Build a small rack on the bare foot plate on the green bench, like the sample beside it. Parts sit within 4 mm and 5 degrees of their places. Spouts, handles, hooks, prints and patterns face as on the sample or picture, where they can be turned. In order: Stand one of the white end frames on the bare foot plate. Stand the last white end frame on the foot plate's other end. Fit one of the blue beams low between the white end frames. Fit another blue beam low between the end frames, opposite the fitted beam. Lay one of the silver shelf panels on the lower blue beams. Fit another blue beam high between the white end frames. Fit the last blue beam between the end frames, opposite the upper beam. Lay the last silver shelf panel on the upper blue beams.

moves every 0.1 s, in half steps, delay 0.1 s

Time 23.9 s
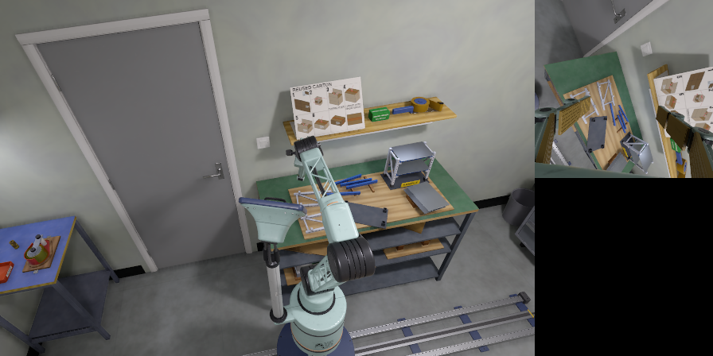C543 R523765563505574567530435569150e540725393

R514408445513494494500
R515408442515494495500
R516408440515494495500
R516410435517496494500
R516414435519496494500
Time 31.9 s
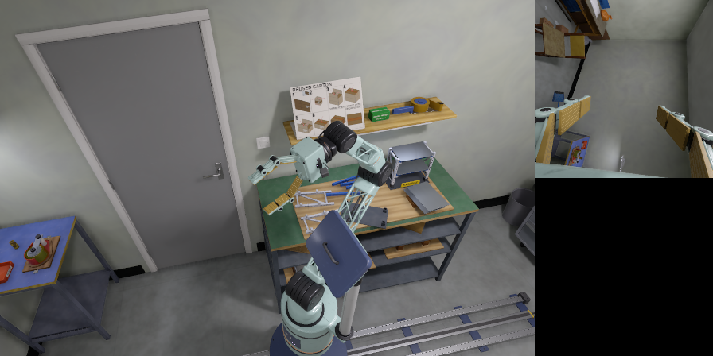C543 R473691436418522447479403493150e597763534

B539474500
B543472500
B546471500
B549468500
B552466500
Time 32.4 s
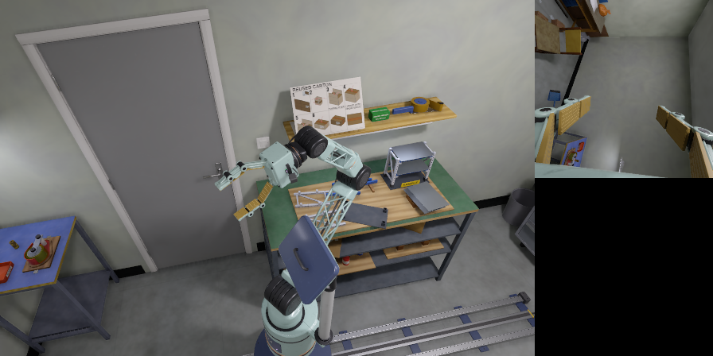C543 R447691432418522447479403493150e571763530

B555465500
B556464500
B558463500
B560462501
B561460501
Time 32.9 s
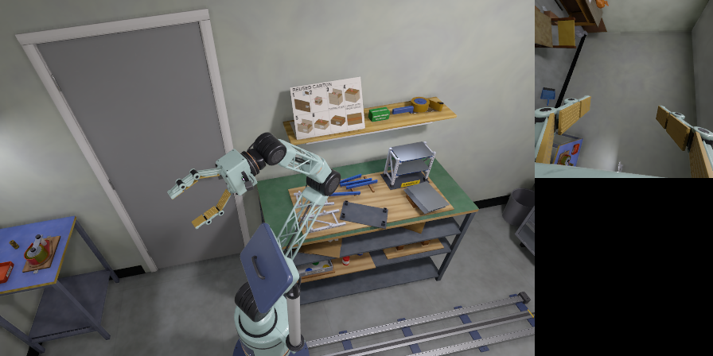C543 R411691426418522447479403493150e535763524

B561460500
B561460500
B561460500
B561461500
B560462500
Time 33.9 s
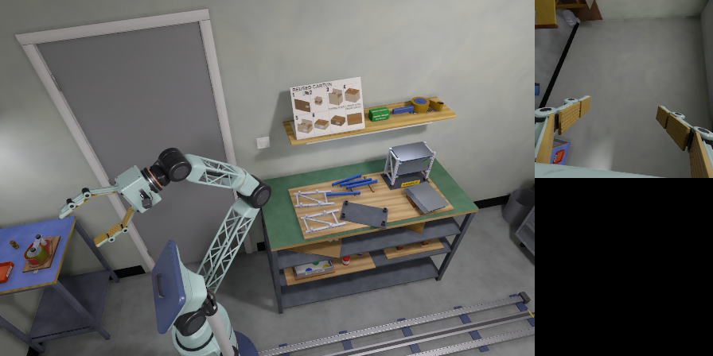C543 R333691414418522446479403493150e457763512

B548469500
B544471500
B541473500
B538476500
B534478500
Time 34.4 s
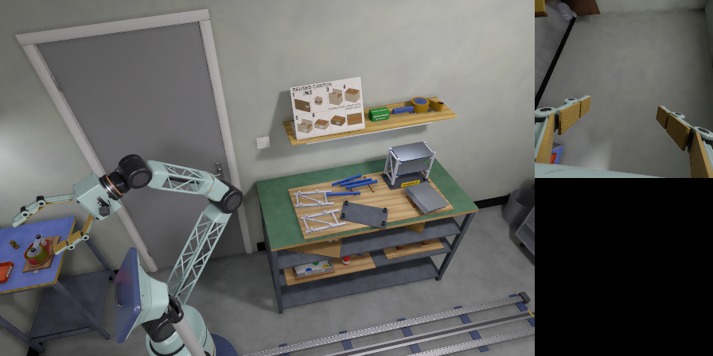C543 R303691410419522446479403492150e427763508

B529481501
B525484501
B521486500
B517489499
B512493500
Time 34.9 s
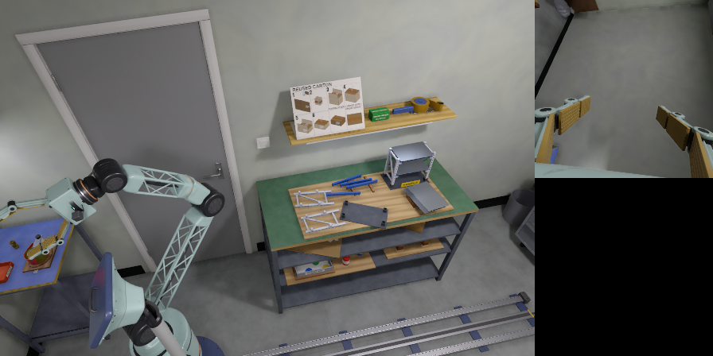C543 R285691407419522446479403492150e409763505

B507495500
hold
hold
hold
hold
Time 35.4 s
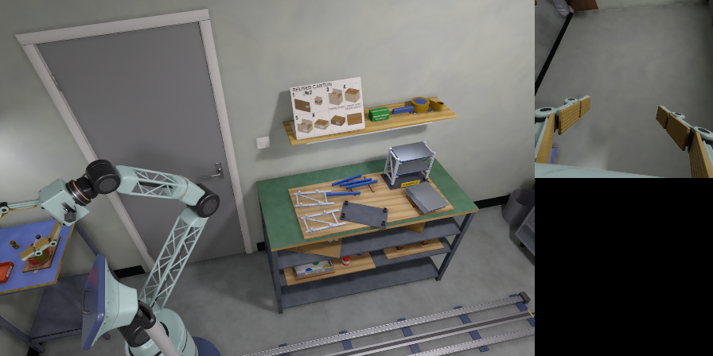C543 R281691406419522446479403492150e404763505

hold
hold
R500506500
R500510500e500510500
R500508500
hold
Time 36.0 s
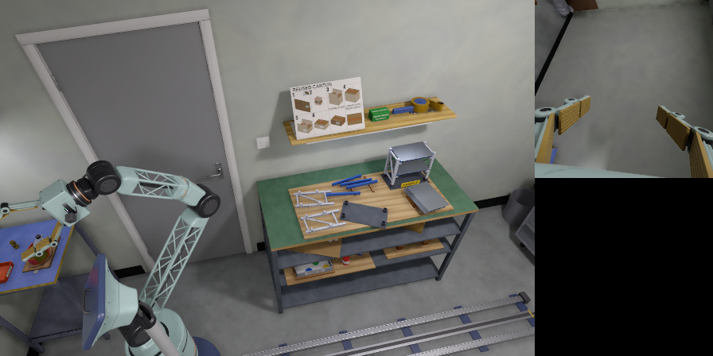C543 R281692406419522446479403492150e405764505

hold
hold
R503498503
R515484512498500506500
R529466526494498515500
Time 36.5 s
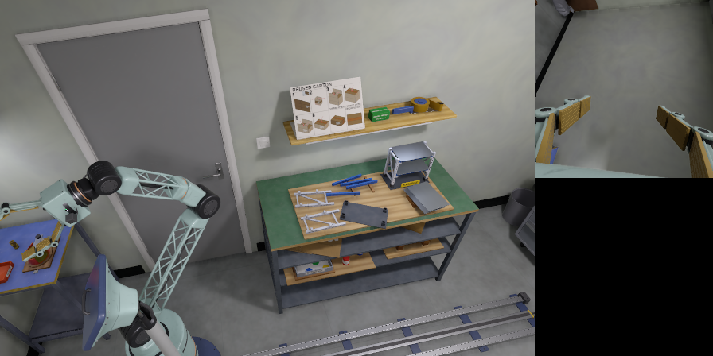C543 R281692407418521446479402493150e405764505

R547448541492496522500
R555436553489496528500
R567432555489498530500
R569432556488498532500
R571434556487498534500
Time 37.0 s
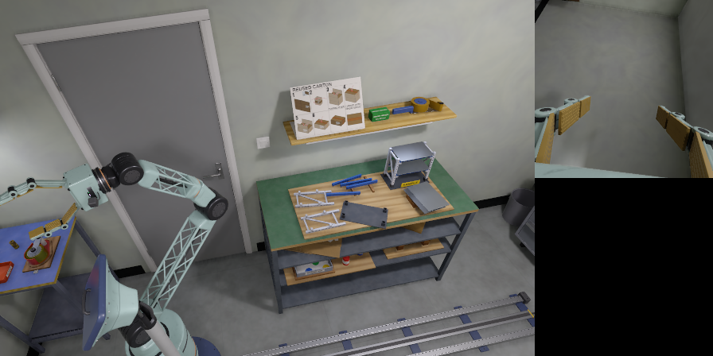C543 R296676419417498444502400500150e411775511

R569436560487498534500
R574440558487498534500
R572442559485500533500
R576444559485500533500
R578446559485502533500
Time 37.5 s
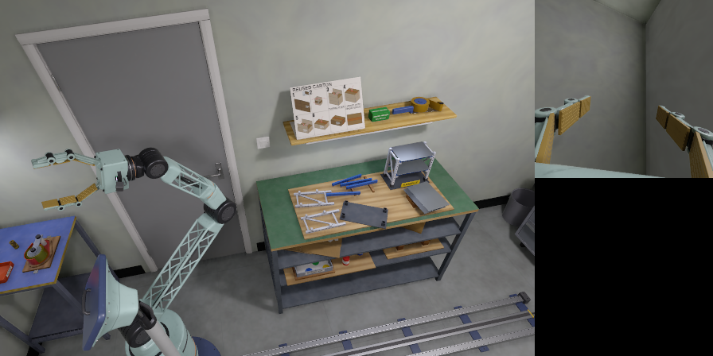C543 R318658436424465445534407512150e419793519

R579448562485502535500
R583450559485500535500
R582454561485502535500
R583456559485502535500
R585460558485502535500
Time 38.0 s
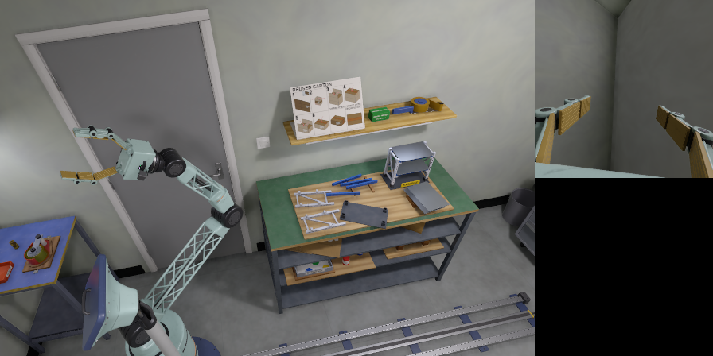C543 R338646451436440452559422520150e424805522

R584464561485502535500
R589466559484504537500
R588470561483504534500
R591474560483504534500
R590478562483504534500
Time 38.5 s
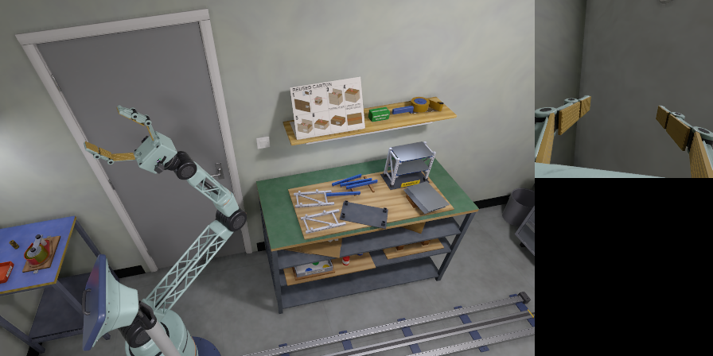C543 R365636469459416465582449527150e428818526

R591482560483504534500
R593484559483504534500
R595488561481504533500
R593494560481504533500
R591498560481504533500
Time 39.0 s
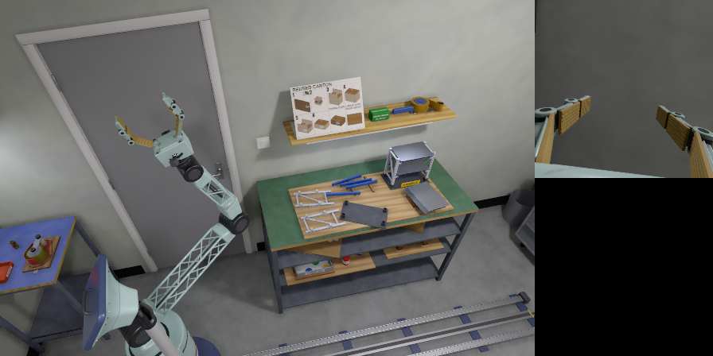C543 R388632484482404479593477529150e430825527

R592502562481504533500
R593506560482506532500
R592512562482506532500
R593516560479504533500
R590520562479504533500
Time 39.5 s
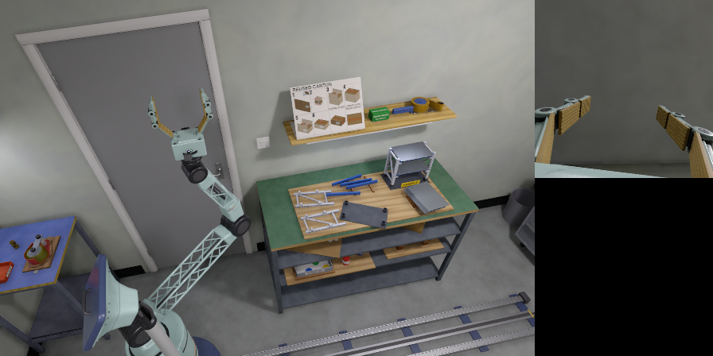C543 R414634502509401495597508525150e431831529

R589522559479506533500
R588528563479504533500
R587532558479504533500
R587536558477504532500
R585538559478504530500
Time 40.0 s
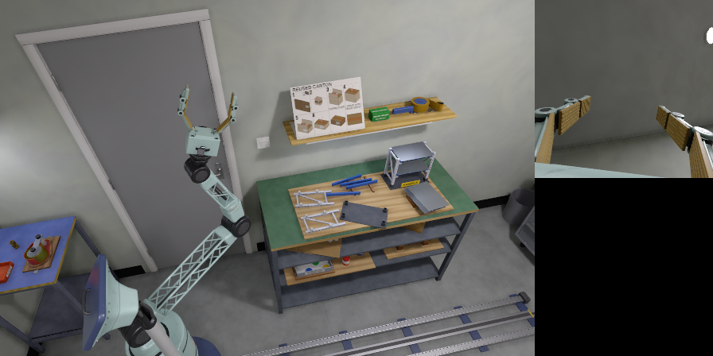C543 R439642518536408512591538516150e431834530

R583542557476504529500
R581548558475504531500
R580550555475506531500
R577554557475504531500
R579558551475504531500
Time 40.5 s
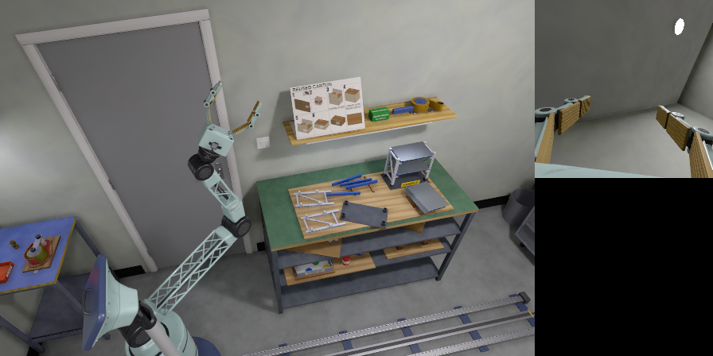C543 R464657536561426529577564500150e431834529

R577562546475504531500
R576564548475504531500
R574566547475504531500
R570570546475504531500
R569572543474504529500
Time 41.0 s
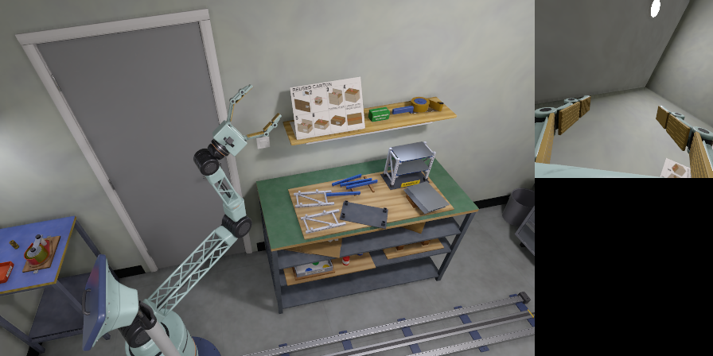C543 R483674547577449538560578483150e432833528

R567574542474504529500
R566578542474502531500
R560580540475502531500
R561582536476502529500
R560584540474502529500
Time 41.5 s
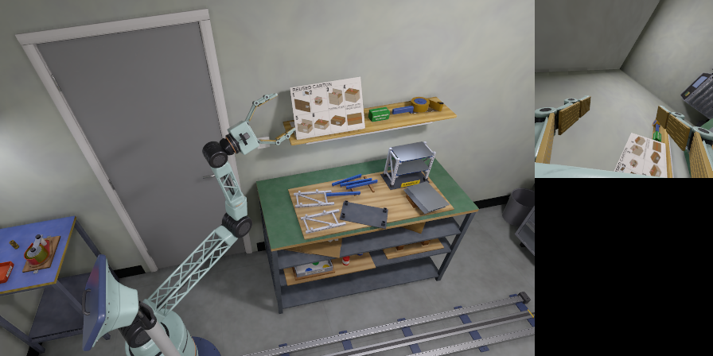C543 R501695559587479544539585464150e432831527

R559586535474502529500
R553588535475502527500
R554590533475502527500
R552590532475502527500
R549586529478500526500
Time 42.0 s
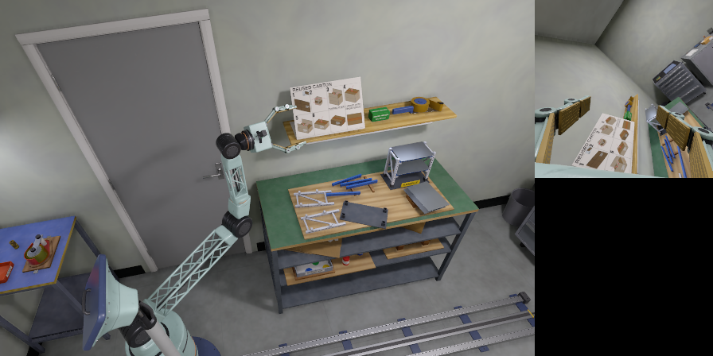C543 R517720569590510543518581444150e433829526

R543582527481500523500
R533564519485500518500
R520542514489500511500
R509518504
hold
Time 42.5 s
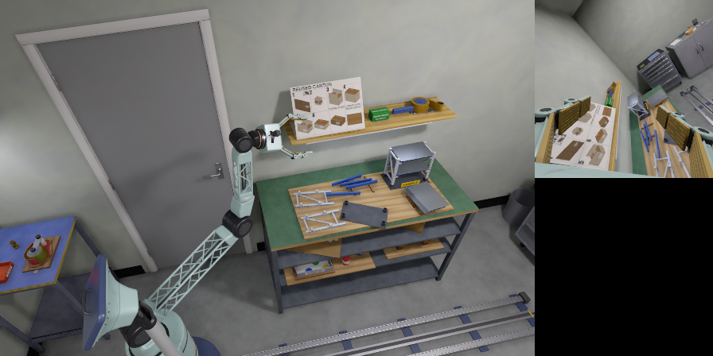C543 R526738575587530539505574433150e434828524

R499498497499500502500
hold
hold
hold
R503502503
R508510507497500501500
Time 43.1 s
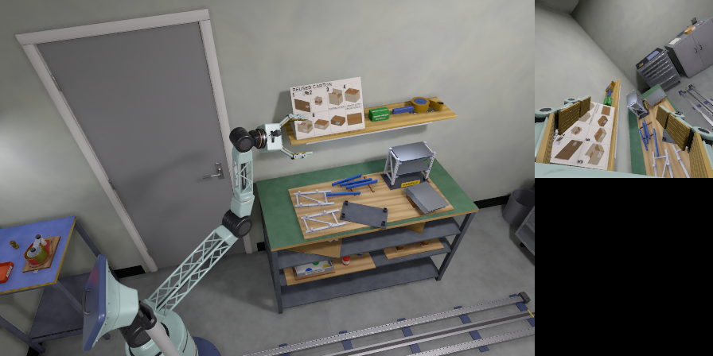C543 R526738574587531539505573432150e433827524

R518524513495500502500
R527536519494500504500
R536550524491500507500
R541560528488498508500
R546574532486498510500
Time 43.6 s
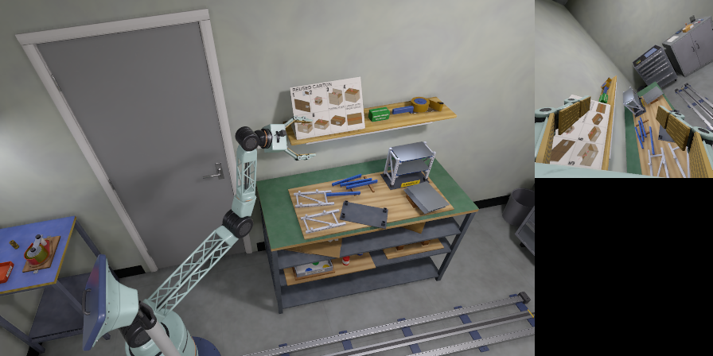C543 R532746579585536537502570428150e434828524

R553588535485498511500
R557600536482498513500
R558612534482498513500
R558626534482498515500
R556636532479498516500
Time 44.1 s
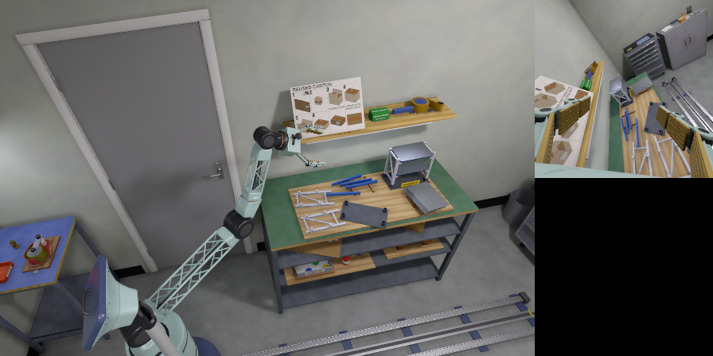C543 R546770588580551531495557418150e435830523

R553642529479496516500
R548650525479496516500
R544656519480496518500
R537654514480496518500
R532650506481496516500
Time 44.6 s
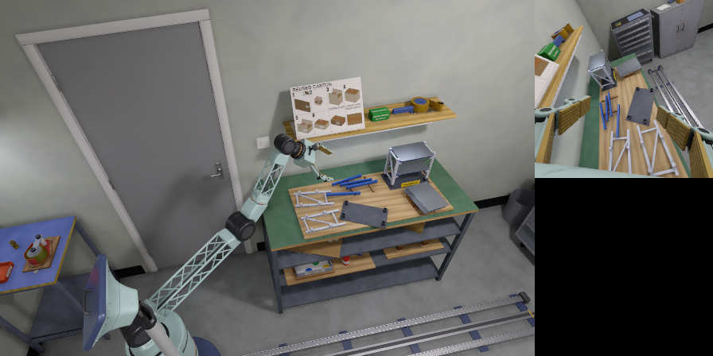C543 R561810596569569521489538408150e437834523

R525650503481496516500
R518646498483496517500
R510634495485496516500
R507624492485496516500
R504610491486496514500
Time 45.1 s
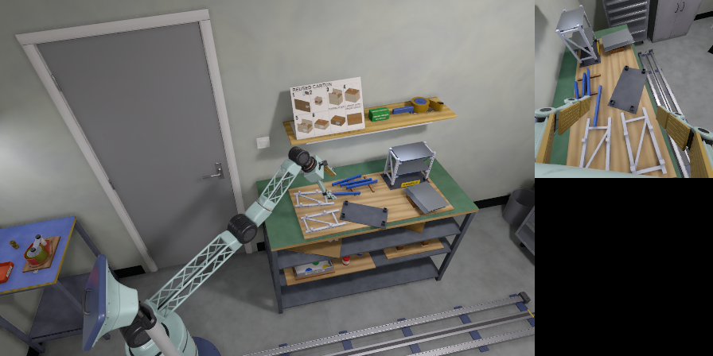C543 R567850596557581509487520403150e439838522

R498592489489496511500
R497580490492498510500
R499566491492498510500
R496540492493498506500
R496522494
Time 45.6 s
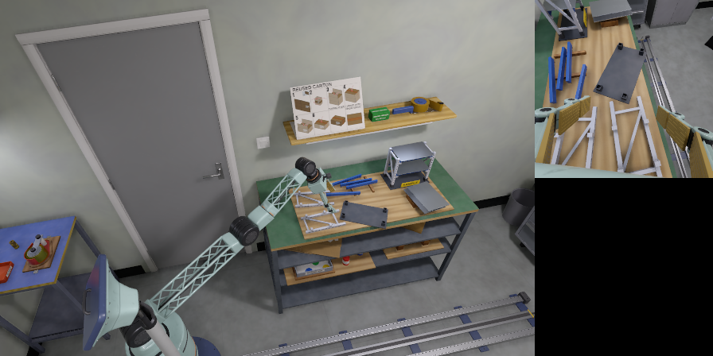C543 R567876593548588501489508401150e440840521

R500516500499500502500
hold
hold
hold
hold
